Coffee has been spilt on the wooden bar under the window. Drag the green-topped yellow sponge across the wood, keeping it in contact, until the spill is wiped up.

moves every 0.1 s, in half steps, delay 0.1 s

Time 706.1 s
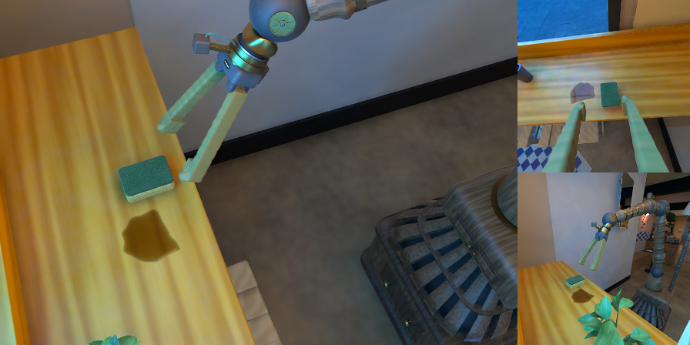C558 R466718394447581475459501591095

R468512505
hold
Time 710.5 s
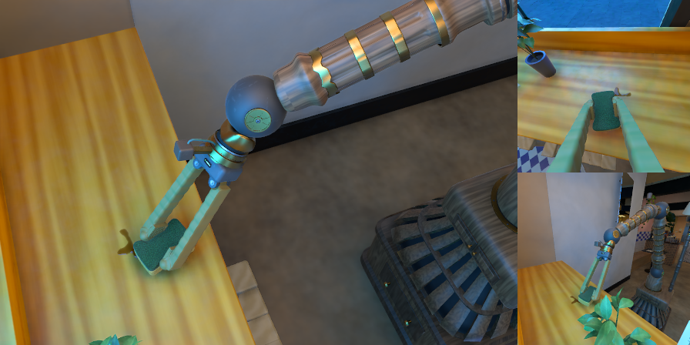C558 R463736351451579463439500580046

R457502471
R450502504
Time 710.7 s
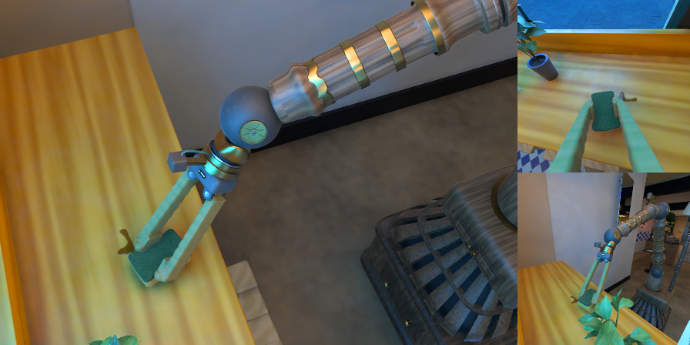C558 R459736348451579463439500579046

R451502531
R457502549
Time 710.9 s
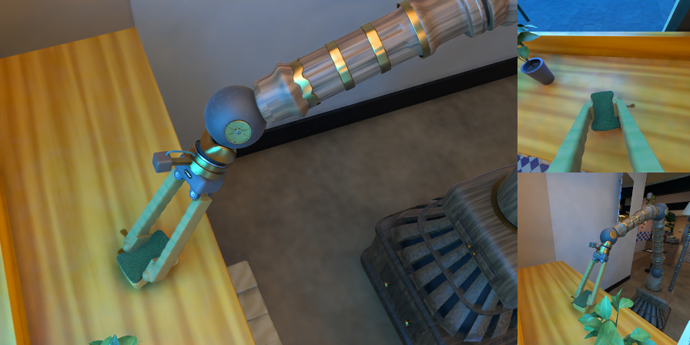C558 R454736351452579462439500579046

R464502557
R468502561
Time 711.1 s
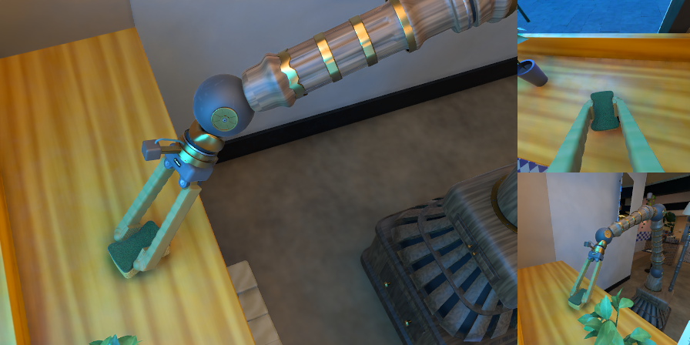C558 R450736357452579462439501579046

R468502561
R468502561
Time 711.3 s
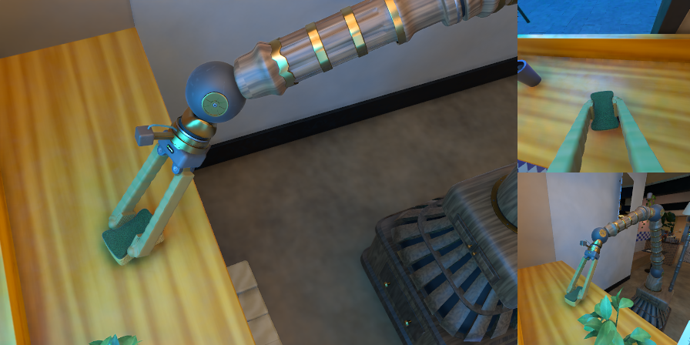C558 R447736363452579462439501579046

R468502561
R468502561
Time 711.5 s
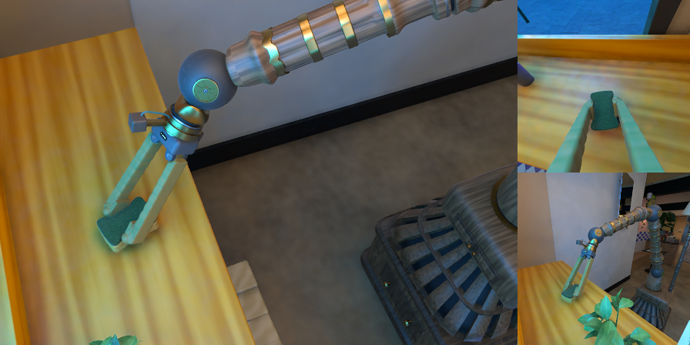C558 R444736369452579462439501579046

R470502559
R475502549
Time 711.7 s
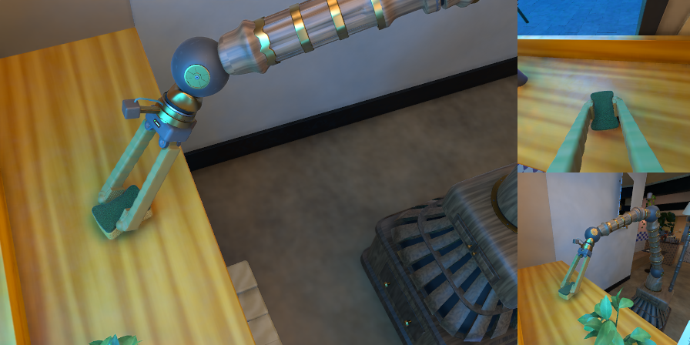C558 R440736376452579462439501579046

R481502537
R489502520
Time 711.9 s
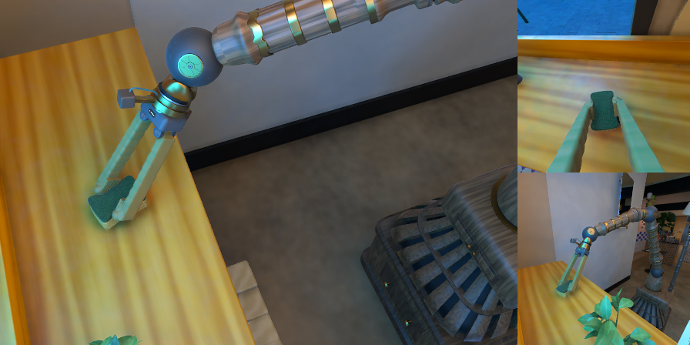C558 R438736380452579462439501579046

hold
hold
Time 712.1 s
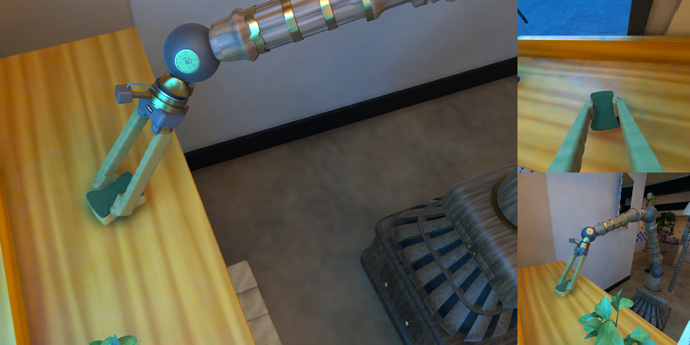C558 R438736380451579462439501579046

hold
R500502502502500502540
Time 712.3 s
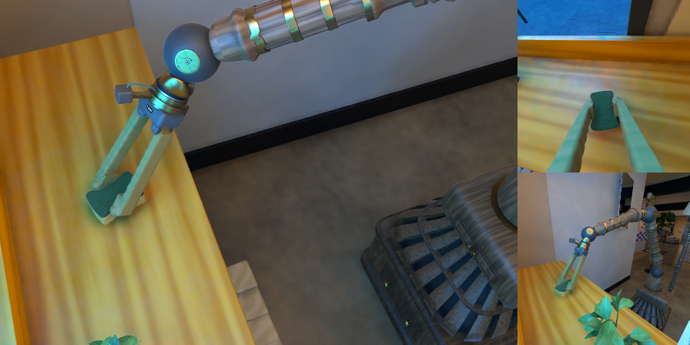C558 R438736380451579462439501579046

hold
hold
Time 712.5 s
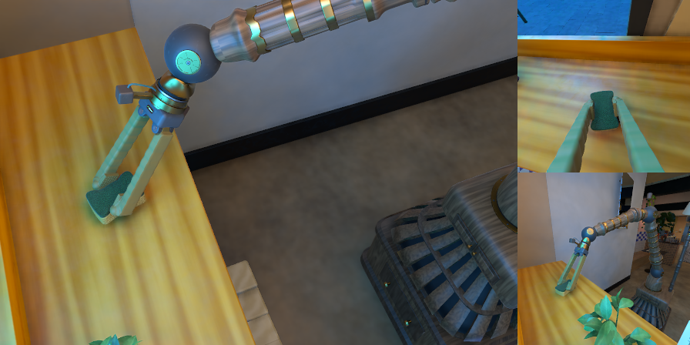C558 R438736381451578462439500579046

hold
hold
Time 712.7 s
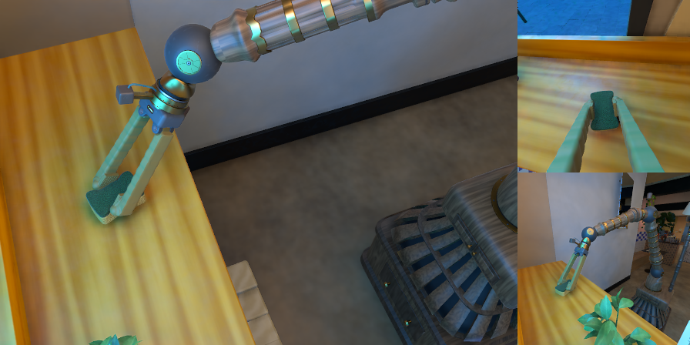C558 R438736381451578462439500579051

hold
hold
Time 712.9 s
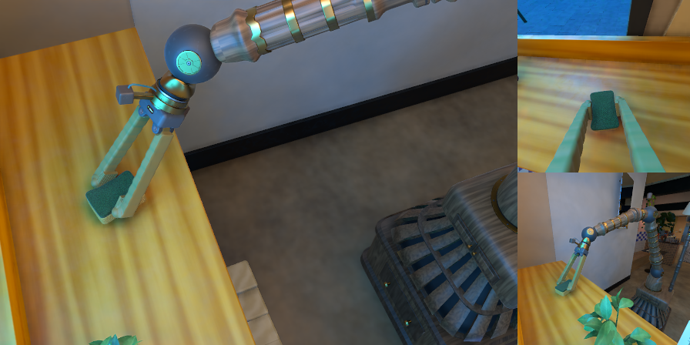C558 R438736381451579462439500579064

hold
hold
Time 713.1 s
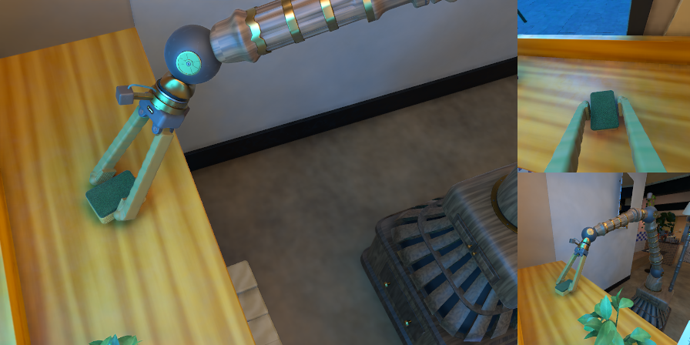C558 R438736381451579462439500579081

hold
hold
